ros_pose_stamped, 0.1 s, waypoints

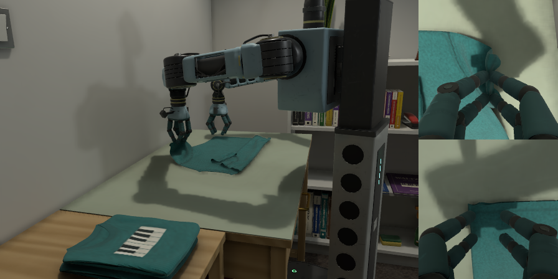R 579 -255 38, 1 0 -100, -97 -25 -1, 32, tips 18 -24 131, 19 24 131, -19 24 131, -19 -24 131. L 545 71 75, 1 1 -100, 100 -9 1, 0, tips 19 8 131, 19 -7 132, -19 -5 132, -19 9 132. Base. Camera -332 1096 413, 56 -79 -25, -82 -58 -3
right_pose: {position: {x: 0.5792, y: -0.2554, z: 0.0375}, orientation: {x: -0.789, y: 0.614, z: -0.005, w: 0.005}}
right_gripper: {position: 0.0319}
right_thumb: {thumb_x: 0.0184, thumb_y: -0.0244, thumb_z: 0.1309}
right_index: {index_x: 0.0186, index_y: 0.0237, index_z: 0.1310}
right_middle: {middle_x: -0.0186, middle_y: 0.0237, middle_z: 0.1309}
right_ring: {ring_x: -0.0186, ring_y: -0.0236, ring_z: 0.1311}
left_pose: {position: {x: 0.5451, y: 0.0709, z: 0.0755}, orientation: {x: -0.738, y: -0.675, z: -0.006, w: 0.000}}
left_gripper: {position: 0.0000}
left_thumb: {thumb_x: 0.0186, thumb_y: 0.0080, thumb_z: 0.1314}
left_index: {index_x: 0.0186, index_y: -0.0066, index_z: 0.1317}
left_middle: {middle_x: -0.0186, middle_y: -0.0051, middle_z: 0.1321}
left_ring: {ring_x: -0.0186, ring_y: 0.0091, ring_z: 0.1317}
base: {forward: 0.0000, left: 0.0000, turn_left: 0.000}

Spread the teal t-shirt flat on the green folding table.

right_pose: {position: {x: 0.5858, y: -0.2518, z: 0.0310}, orientation: {x: -0.791, y: 0.612, z: -0.002, w: 0.000}}
right_gripper: {position: 0.0323}
right_thumb: {thumb_x: 0.0184, thumb_y: -0.0239, thumb_z: 0.1309}
right_index: {index_x: 0.0186, index_y: 0.0249, index_z: 0.1309}
right_middle: {middle_x: -0.0186, middle_y: 0.0250, middle_z: 0.1307}
right_ring: {ring_x: -0.0186, ring_y: -0.0247, ring_z: 0.1310}
left_pose: {position: {x: 0.5446, y: 0.0705, z: 0.0755}, orientation: {x: -0.739, y: -0.674, z: -0.006, w: 0.001}}
left_thumb: {thumb_x: 0.0186, thumb_y: -0.0211, thumb_z: 0.1127}
left_index: {index_x: 0.0186, index_y: 0.0322, index_z: 0.1000}
left_middle: {middle_x: -0.0186, middle_y: 0.0352, middle_z: 0.0984}
left_ring: {ring_x: -0.0186, ring_y: -0.0312, ring_z: 0.1000}
base: {forward: 0.0001, left: 0.0000, turn_left: 0.000}
